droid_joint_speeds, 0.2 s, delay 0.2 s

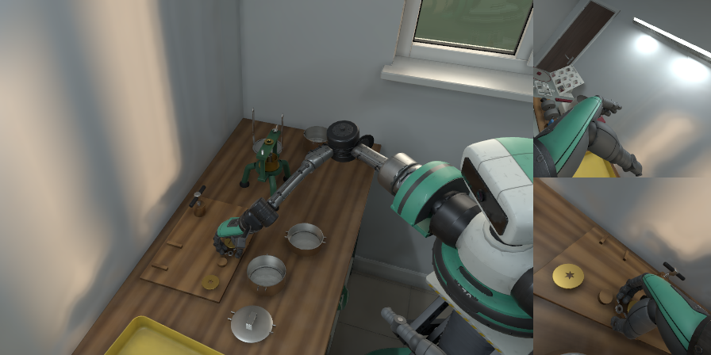R joints 60 90 -61 109 48 -71 84, 476 -517 32, -1 -1 -100, 57 -82 0, 32, tips 15 23 124, 23 71 125, 6 70 125, -10 40 66, -21 39 60. L joints 84 46 -28 108 -114 50 -81, 569 103 539, 29 -96 -4, -95 -28 -15, 96, tips 15 12 123, 21 -106 124, 4 -106 125, -13 -107 122, -28 -104 102. Torso joints 190. Base. Camera 833 303 1068, -39 -66 -64, -86 51 0

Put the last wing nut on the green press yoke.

[-0.03, -0.03, -0.02, -0.04, -0.03, 0.04, 0.02, 0.67, 0.000, 0.000, 0.000, 0.000, 0.000, 0.000, 0.000, 0.000, 0.000, 0.000, 0.000, 0.000, 0.000, 0.000, 0.000, 0.00, -0.01, -0.01, -0.01, -0.01, 0.00, 0.00, 0.00, 0.000, 0.000, 0.000, 0.000, 0.000, 0.000, 0.000, 0.000, 0.000, 0.000, 0.000, 0.000, 0.000, 0.000, 0.000, 0.000, 0.000, 0.000, 0.00]
